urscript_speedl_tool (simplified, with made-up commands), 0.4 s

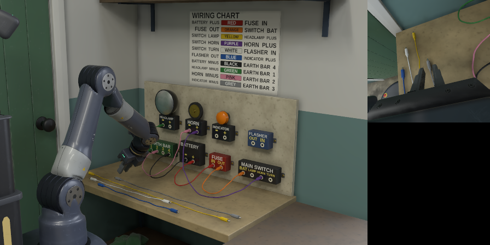R -240 600 1827, -49 77 42, 66 0 75, 22. Base. Camera 1432, 0 22 98, 100 0 0

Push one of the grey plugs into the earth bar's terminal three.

speedl(in_tool([-0.020, -0.003, 0.080, 0.03, 0.00, -0.03]), a=5)
rq_move(205)
set_base([0.000, 0.000, 0.000])
